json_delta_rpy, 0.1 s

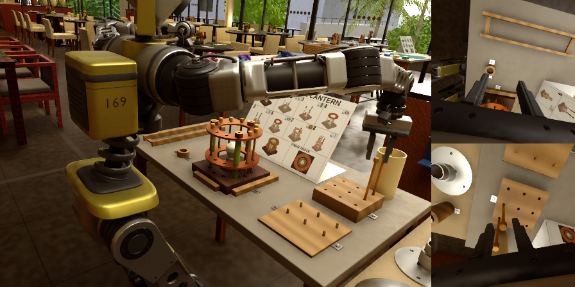R 564 -364 939, 1 0 -100, -52 86 -1, 33. L 346 300 1002, 1 0 -100, 100 1 1, 51. Base. Camera -325 -745 1297, 58 72 -38, 79 -61 7

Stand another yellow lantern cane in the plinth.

{"right": {"position": {"x": -0.1, "y": 0.0, "z": -0.8}, "rotation": {"roll": 0.0, "pitch": 0.1, "yaw": 0.2}}}
